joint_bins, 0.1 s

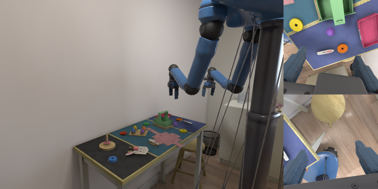R joints 21 10 105 1 -106 170, 486 -363 233, 14 -3 -99, -18 -98 1, 94. L joints -20 21 95 4 -111 93, 525 37 261, 4 -9 -99, 95 -32 7, 94. Torso joints 845. Base. Camera -504 1023 554, 82 -54 -20, -55 -84 0

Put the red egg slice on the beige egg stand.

127 127 130 128 127 129 255 129 127 130 128 128 128 255 128 128 128 128
